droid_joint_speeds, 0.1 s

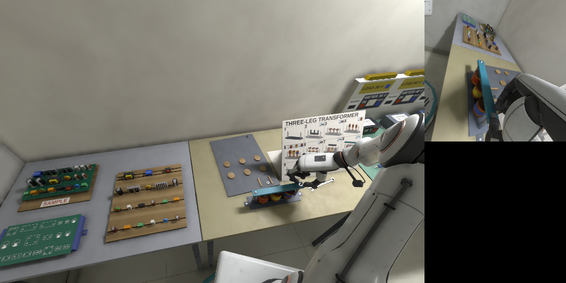R joints 28 40 98 18 77 -152, 548 -116 97, -6 5 -100, 19 98 3, 7, tips 24 46 155, 25 87 157, 9 62 104, -14 58 93, -30 55 85. Torso joints 593. Base. Camera 20 173 859, 67 15 -73, 22 -98 0

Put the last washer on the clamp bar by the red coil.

[-0.01, -0.08, 0.02, -0.02, 0.04, 0.03, 0.95, 0.000, 0.000, 0.000, 0.000, 0.000, 0.000, 0.000, 0.000, 0.000, 0.000, 0.000, 0.000, 0.000, 0.000, 0.000, 0.001, 0.000, 0.000, 0.00]
